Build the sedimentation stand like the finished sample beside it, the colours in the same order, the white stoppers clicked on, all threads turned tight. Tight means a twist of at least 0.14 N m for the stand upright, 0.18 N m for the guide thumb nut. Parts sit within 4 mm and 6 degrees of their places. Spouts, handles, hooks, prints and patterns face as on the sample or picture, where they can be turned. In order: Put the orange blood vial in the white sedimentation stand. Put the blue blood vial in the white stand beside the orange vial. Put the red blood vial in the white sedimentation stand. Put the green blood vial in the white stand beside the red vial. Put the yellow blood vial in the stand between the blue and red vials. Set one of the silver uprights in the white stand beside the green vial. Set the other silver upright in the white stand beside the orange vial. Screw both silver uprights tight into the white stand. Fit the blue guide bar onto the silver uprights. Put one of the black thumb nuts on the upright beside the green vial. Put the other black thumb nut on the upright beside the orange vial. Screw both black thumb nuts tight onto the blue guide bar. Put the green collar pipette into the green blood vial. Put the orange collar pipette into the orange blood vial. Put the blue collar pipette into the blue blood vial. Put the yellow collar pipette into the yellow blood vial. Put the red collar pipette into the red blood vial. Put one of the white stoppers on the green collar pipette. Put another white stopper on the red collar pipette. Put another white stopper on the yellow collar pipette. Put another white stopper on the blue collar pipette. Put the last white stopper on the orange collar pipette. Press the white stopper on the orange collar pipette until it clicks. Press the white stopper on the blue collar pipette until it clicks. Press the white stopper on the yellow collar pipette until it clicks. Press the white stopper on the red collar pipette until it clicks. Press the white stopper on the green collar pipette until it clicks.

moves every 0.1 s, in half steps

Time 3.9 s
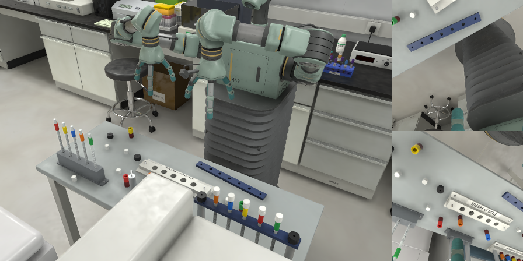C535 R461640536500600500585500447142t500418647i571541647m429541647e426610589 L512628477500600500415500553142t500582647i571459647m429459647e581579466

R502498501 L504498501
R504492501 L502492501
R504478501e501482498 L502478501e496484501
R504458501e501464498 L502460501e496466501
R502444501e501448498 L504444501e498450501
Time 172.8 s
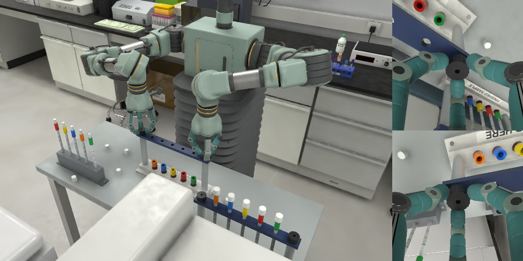C535 R454661487500600500528500404025t500481647i518511647m483510647e409620538 L509661454500600500583500556024t500520647i518490646m483490646e578587454

Rt500497499i502501499m497502499 Lt500503499i503498499m497499499
Rt500497499i502501499
hold
Rt500498500i502501500 Lt500502500i501500500
R501498504500478500500m499500501 L501498504500476500500i501500501m499499501
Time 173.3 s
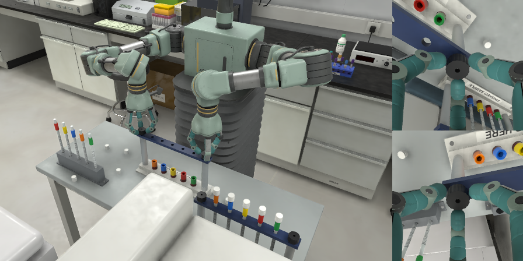C535 R454661487500600500528500404030t500477646i520512646m480512646e409620538 L509661454500600500583500556030t500523646i520489645m480489646e578587454

R501498504500434500500t500499501i501500501m499500501 L501498504500434500500i501499501m499499501e494500500
R501498502500392500500t500499501 L501498504500392500500m499499501
R499498502500366500500 L501498502500366500500
R501498502500356500500 L501498502500356500500
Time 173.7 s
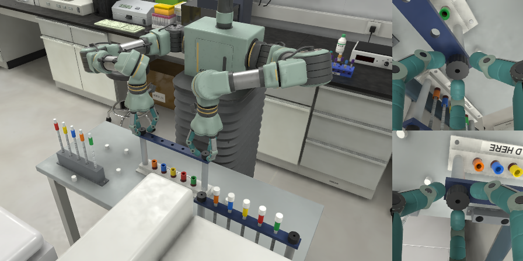C535 R454661487500600500559500419033t500476647i521513647m479512647e409616539 L509661454500600500558500581032t500524646i521488646m479488646e578587453

R501496502500354500500e497470505 L501498502500352500500
R501496502500352500500 L501496502498350501500t500501500
R501496504500352500500 L501498502498350501500
R501498502500350500500 L501498504500350500500
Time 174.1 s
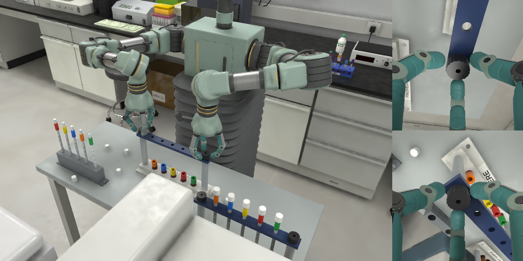C535 R454661487500600500600500495033t500476647i521512647m479512647e408611540 L509661454500600500473500596033t500524646i521488646m479488647e578589453

R501498502500350500500 L501496504500350500500
R501498502500350500500 L501496502500350500500
R501498502500352500500 L501496502500350500500
R501496502500352500500 L501498502498350501500
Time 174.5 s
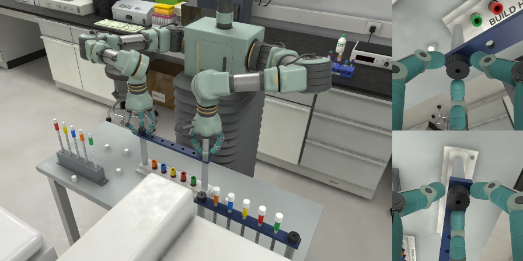C535 R454661487500600500573500568033t500476647i521512647m479512647e408605540 L509661454500600500412500547033t500525646i521488646m479488647e578592452

R501498504500352500500 L501498502498350501500
R501496504500350500500 L499498504498350501500
R501498504500350500500 L499498504500350500500
R501496502500350500500 L499498504501350502500
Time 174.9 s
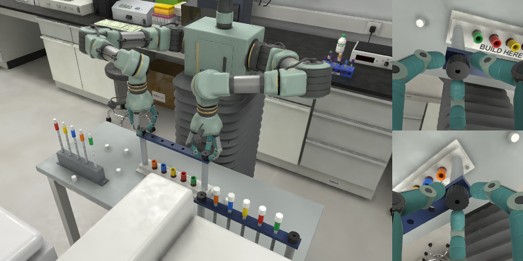C535 R454661487500600500502500600033t500476647i521512647m479512647e409600541 L509661454500600500405500469033t500525646i521488646m479488647e579595451

R501498502500352500500 L501498502501350502500
R501496502500352500500 L501498502500350500500
R501498502500352500500 L501498502500350500500
R501498502500350500500 L501496502500350500500
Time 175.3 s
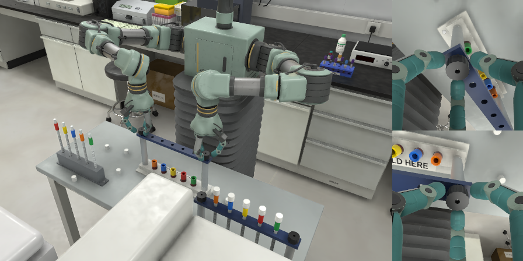C535 R454661487500600500430500571033t500476647i521512647m479512647e410596542 L509661454500600500456500410033t500525646i521488646m479488647e579599450

R501498504500350500500 L501498502500350500500
R501496502500350500500 L501496502500350500500
R501496502500350500500 L501498502500350500500
R501498502500352500500 L501498504500350500500
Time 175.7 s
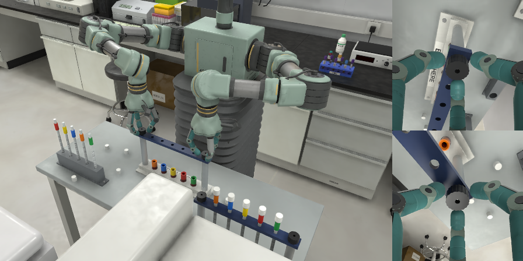C535 R454661487500600500400500499033t500476647i521512647m479512647e410593542 L509661454500600500534500406033t500525646i521488646m479488647e579603450

R501498502500352500500 L501498504500350500500
R499498504500352500500 L501498504500350500500
R499496502500350500500 L501498502500350500500
R499498504500374500500 L501498502500350500500
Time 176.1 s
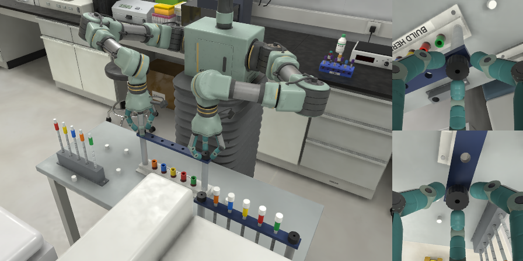C535 R454661487500600500431500427033t500476647i521512647m479512647e411590542 L509661454500600500592500460033t500525646i521488646m479488647e579607449

R501498502500416500500 L501498502500350500500
L501496502500374500500
L501496502500416500500
hold
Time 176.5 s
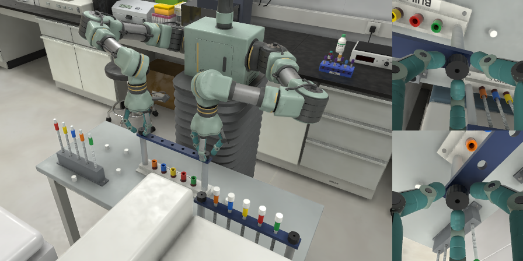C535 R454661487500600500462500408033t500476647i521512647m479512647e412589542 L509661454500600500596500529033t500525646i521488646m479488647e578612449

hold
hold
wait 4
R501500504
hold
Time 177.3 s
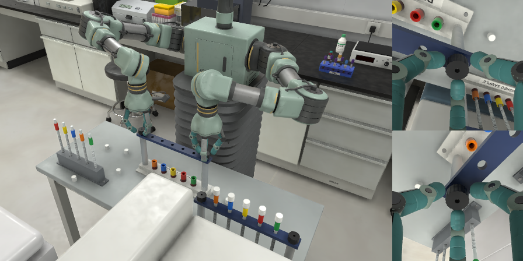C535 R454661487500600500462500408033t500476647i521512647m479512647e412589542 L509661454500600500594500535033t500525646i521488646m479488647e578612449

hold
hold
hold
Rt500505500i495497500m505497500 Lt500496500i496502500m504502500
hold
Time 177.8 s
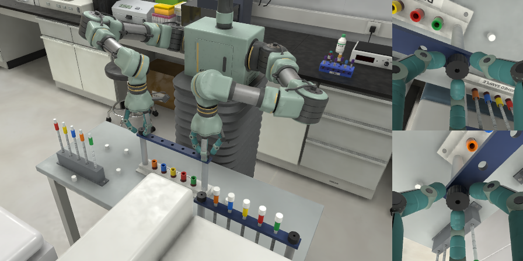C535 R454661487500600500462500408029t500478647i519511647m481511647e412589542 L509661454500600500594500535030t500523646i520488646m481489647e578612449

Rt500505500i495497500 Li496502500m504503500
Rt500506500i499499500m505497500 Lt500496500i496503500m504503500
Rt500508497i490494495m510494495 Lt500496500i500501500m504503500
Rt500515492i480488488m520489488 Lt500498501m501500500
Rt500521488i472484481m527485481 Lt500494497i489506495m511506495
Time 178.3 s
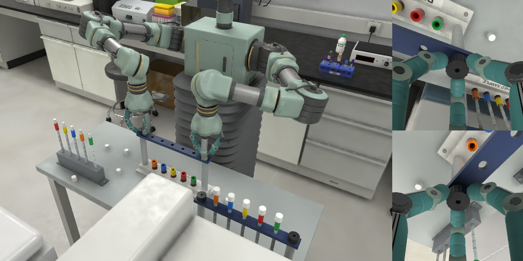C535 R454661487500600500462500408022t500481647i517510647m484509647e412589542 L509661454500600500594500535024t500520647i518490647m483490648e578612449

Rm526485482 Lt500487493i481511489m518510489
R501496502500524500500i474484482m525486483 L501500504500524500500t500486493i480511489m520512488
R501496502500566500500t500514493i481487488m518491489 L501498504500566500500t500487493
R501496502500608500500i481488489m518491490e494520495 L501498504500608500500m518511489
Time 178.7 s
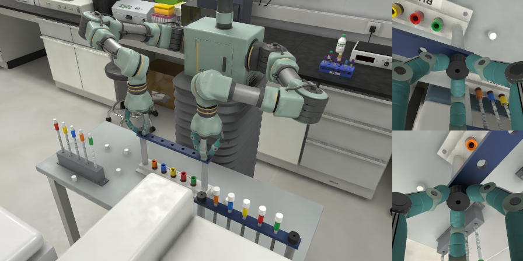C535 R454661487500600500452500412021t500482646i517510646m485509646e412589542 L509661454500600500597500525021t500519646i516490646m484492646e578612449

R501496502500634500500m517490490 L501498504500634500500m519510489
R501496502500644500500 L501498502500644500500i483511490m519509489
R501496502500648500500t500515492i478490488m517488489 L501498502500648500500
R501496502500648500500 L501496502500650500500
